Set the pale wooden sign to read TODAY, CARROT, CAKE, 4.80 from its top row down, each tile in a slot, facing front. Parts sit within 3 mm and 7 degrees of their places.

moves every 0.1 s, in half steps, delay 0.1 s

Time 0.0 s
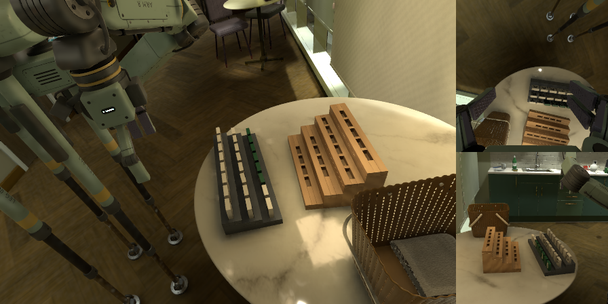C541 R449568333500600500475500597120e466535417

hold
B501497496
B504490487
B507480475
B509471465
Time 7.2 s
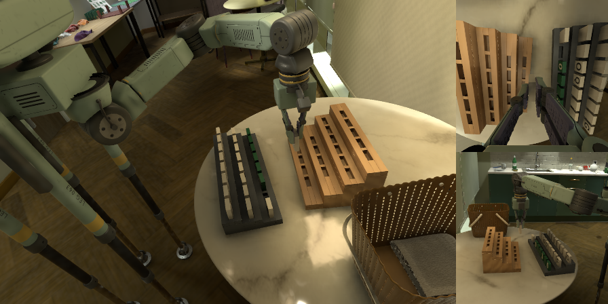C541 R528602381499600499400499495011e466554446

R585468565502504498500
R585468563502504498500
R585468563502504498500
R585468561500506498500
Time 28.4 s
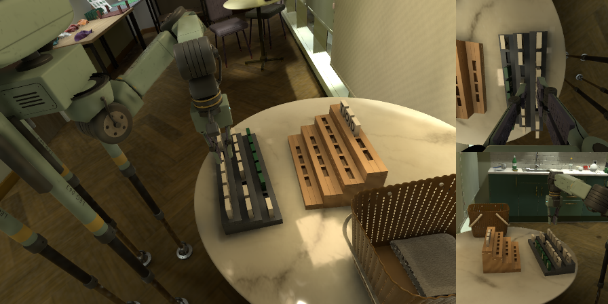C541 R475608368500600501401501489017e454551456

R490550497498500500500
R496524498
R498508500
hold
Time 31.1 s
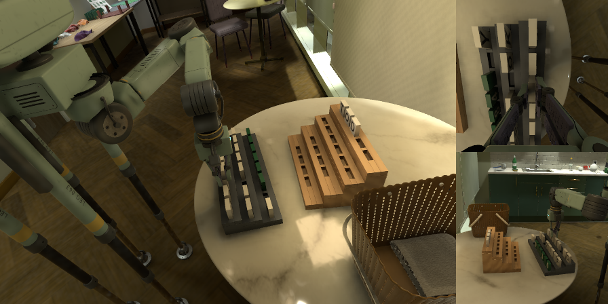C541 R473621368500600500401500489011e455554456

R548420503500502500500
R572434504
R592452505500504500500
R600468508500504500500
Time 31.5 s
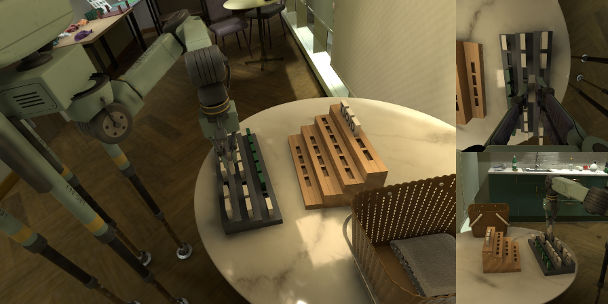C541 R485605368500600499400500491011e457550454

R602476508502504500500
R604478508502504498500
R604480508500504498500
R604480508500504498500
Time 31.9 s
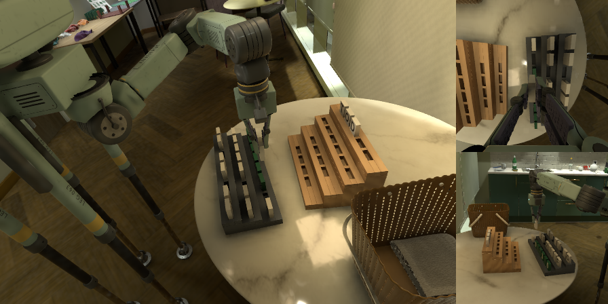C541 R507600370499600500400499494011e463550447

R602478508500504498500
R604478508502504496500
R606478508500504496500
R604480506500504498500
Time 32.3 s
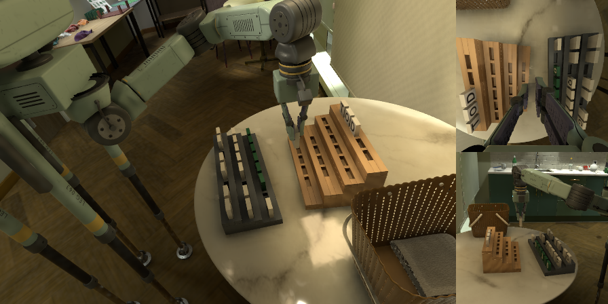C541 R529595372499600500400499497011e471550437

R606480508500504498500
R606482508502504498500
R604492508502504496500
R598510505502504496500
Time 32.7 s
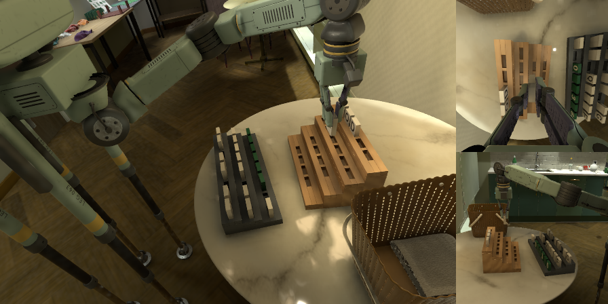C541 R551591373498600499400498500011e480551421

R576544504
R550570503
R524564503500502498500
R510542501500502498500
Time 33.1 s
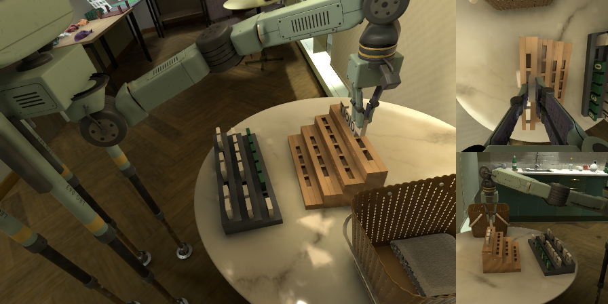C541 R565601374499600500400499501011e485557412

R502518500
R500506500
hold
hold
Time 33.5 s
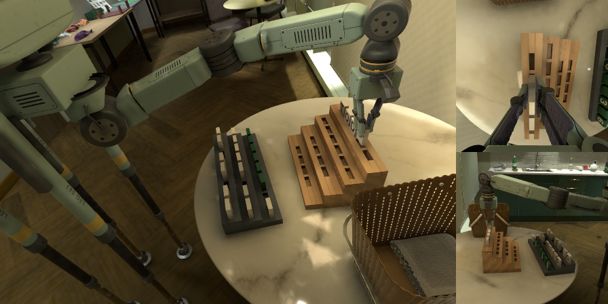C541 R565604374500600500400500502011e485558413

hold
R500510500
R500520502
R500526502
R500524500
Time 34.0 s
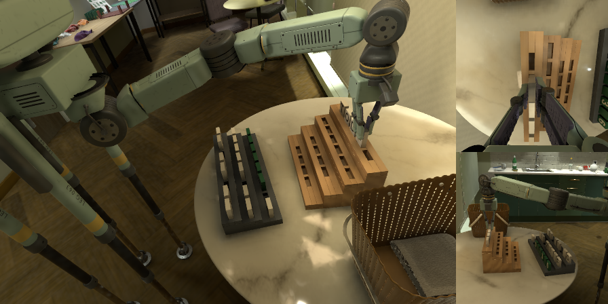C541 R565608375500600500400500502011e485560414

R500514498
R500504500
hold
hold
R500502500500500500510
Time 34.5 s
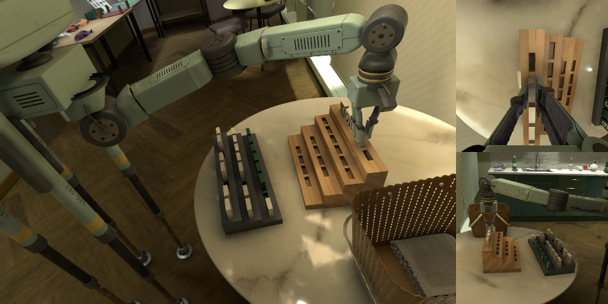C541 R565610375500600500400500502011e485561414

R500502500500500500506
hold
hold
R500488500
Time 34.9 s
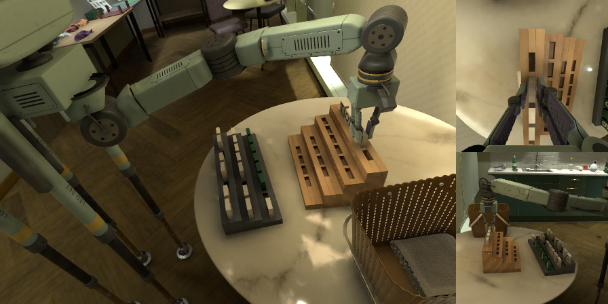C541 R565610375500600500400500502017e485561414

R500470500
R482458491500498500500
R451458479500496500500
R424472470500496500500
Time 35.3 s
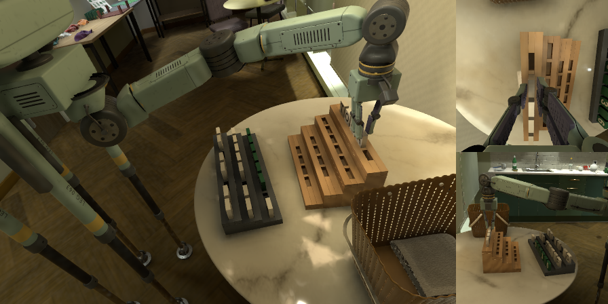C541 R563604373500600500400500501017e483557417

R408490463500496500500
R402506459500494502500
R400512458500494502500
R396512458500494502500
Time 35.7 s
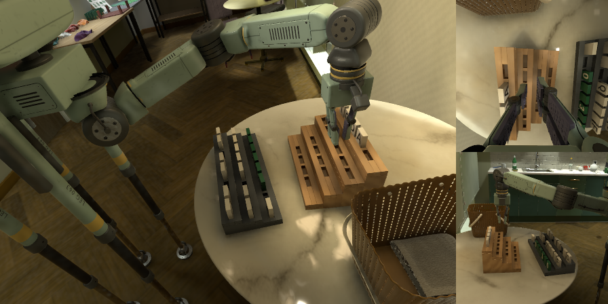C541 R543602365501600500400501497017e478554428

R396512458498494502500
R400512456498494502500
R398514456500494502500e491502516
R402520459500494502500
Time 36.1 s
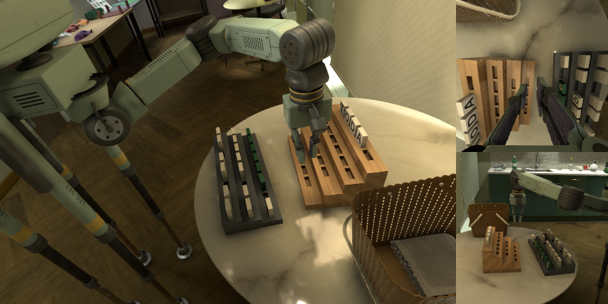C541 R521605356501600500400501493017e474553434

R408534461
R424556468498496502500
R449578479
R473580488
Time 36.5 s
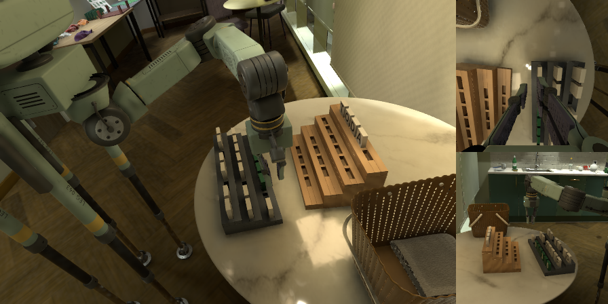C541 R503614349501600500401501490017e475556435

R486564493500500502500
R496538498
hold
R500502500
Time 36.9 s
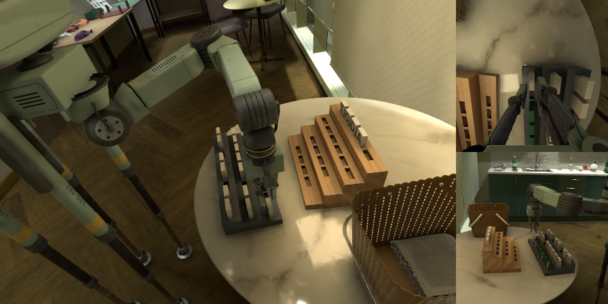C541 R501626348500600500401500489017e476560434

hold
hold
R502522500500500500507
R502544500
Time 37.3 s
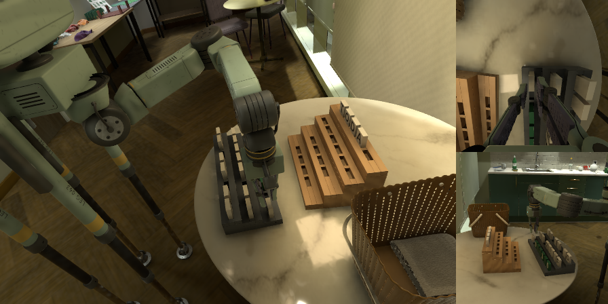C541 R501627348500600500401500489017e476561435

R500548500
R500536500
R498520502
hold
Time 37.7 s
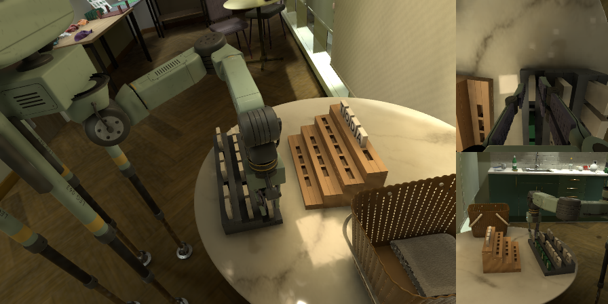C541 R501635348500600500401500489024e477565434

R500500500
hold
R500500500500500500476
R500500500
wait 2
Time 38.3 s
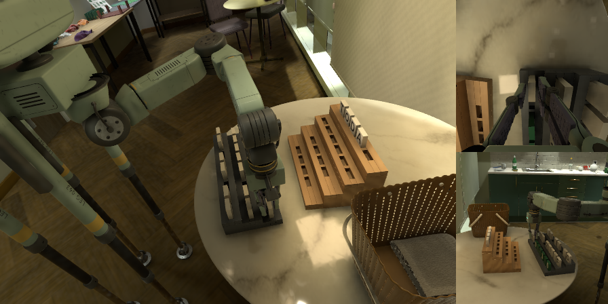C541 R501635348500600500401500489017e477565435

hold
hold
hold
hold
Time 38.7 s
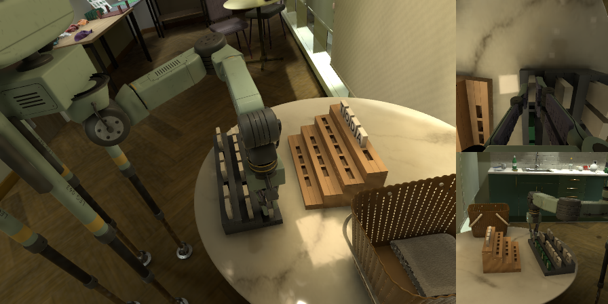C541 R501635348500600500401500489011e477565435

R500480500
R506458500
R532442508
R561436515500504502500
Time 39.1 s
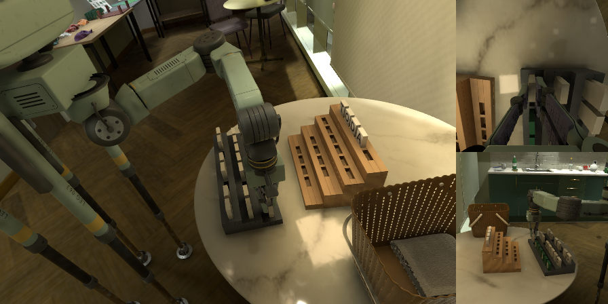C541 R502629348500600500401500489011e476561434

R581438521
R591440521500506500500
R593440521500506498500
R593442523500506498500
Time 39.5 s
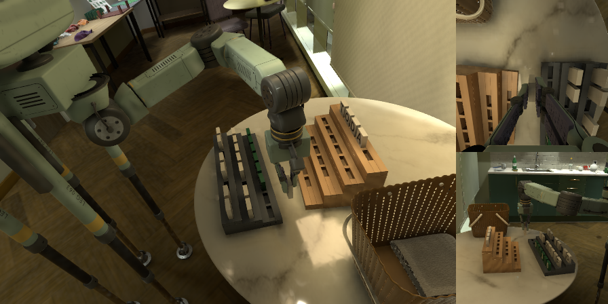C541 R519616352499600500400499493011e477558431

R595442523
R595442521502504498500
R593442521502506498500
R591446521500506498500
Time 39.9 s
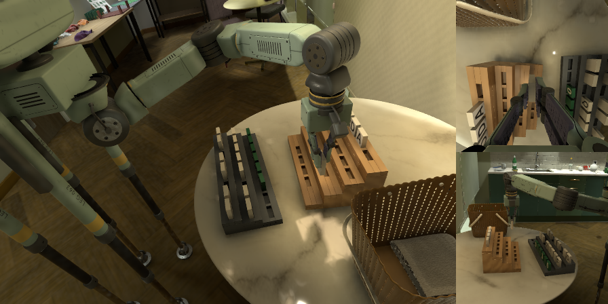C541 R539603357499600500400499497011e480554422

R595446523500506498500
R591462521
R581504519502504496500
R561550513502504496500
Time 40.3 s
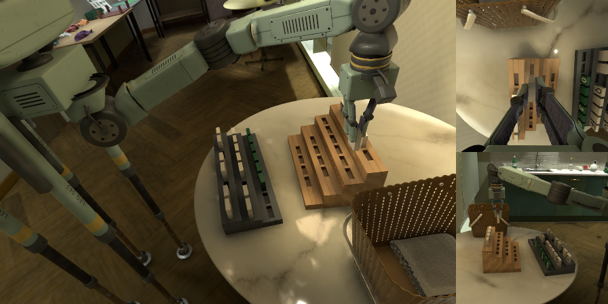C541 R559594362499600499400499500011e485553407

R536560508
R512544503
R502524502
hold
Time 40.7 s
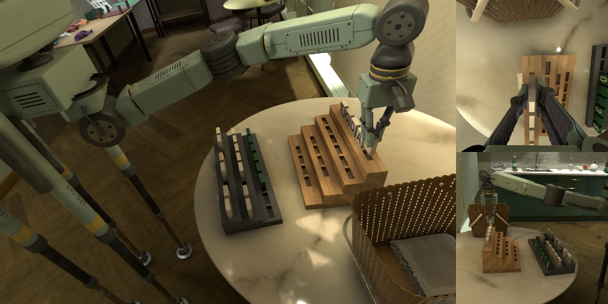C541 R565604363500600500400500502011e486558405

hold
hold
R498510498
R498520498
R500526500
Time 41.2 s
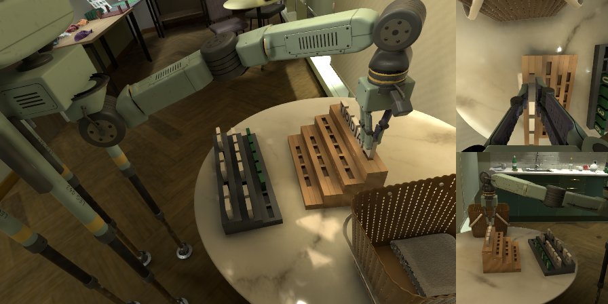C541 R565606363500600500400500502011e486559406

R500524500
R500516500
hold
hold
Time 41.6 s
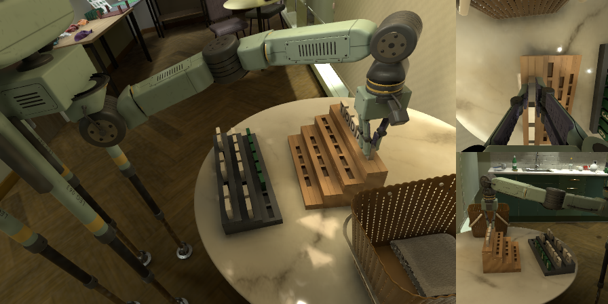C541 R565610363500600500400500502011e487560407

R500502500500500500510
R500502500500500500506
hold
hold
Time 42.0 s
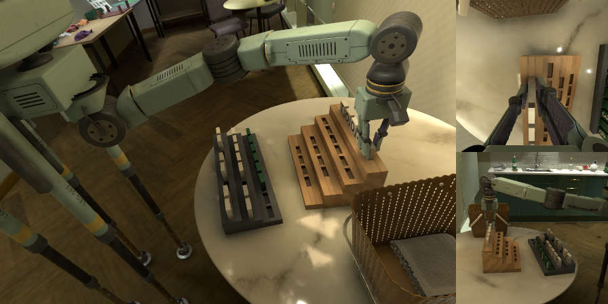C541 R565610363500600500400500502017e487561407

R500488500
R500468500
R482454503
R447454509500498500500
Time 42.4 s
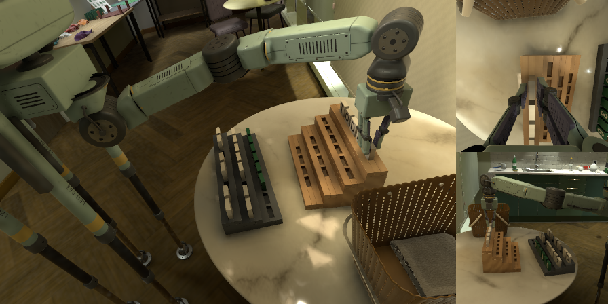C541 R565606363500600500400500502017e486558407

R417462515500496500500
R401480519500496502500
R391494518500496502500
R393500518500496502500
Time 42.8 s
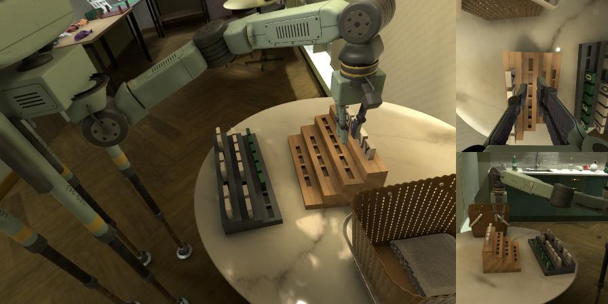C541 R547599366501600500400501499017e478553427

R393500518498496502500
R389498518498496504500
R391498518500496504500
R389500518500496502500
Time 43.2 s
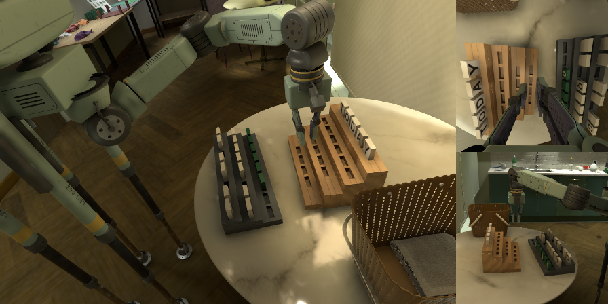C541 R523599370501600500400501496017e467550443

R391500518500496502500
R391500520500496504500e449500553
R389500520500496504500
R393500518500496502500
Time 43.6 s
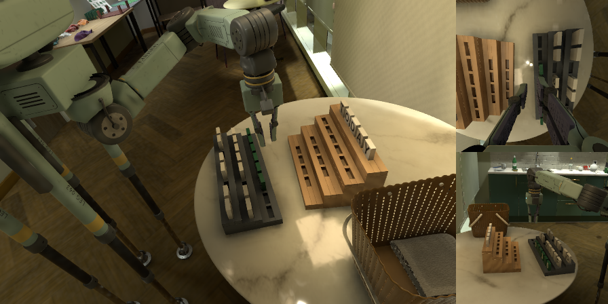C541 R500599374501600500400501493017e455549454

R393508518500496502500
R395522518500496502500
R413544513500496502500
R437572509
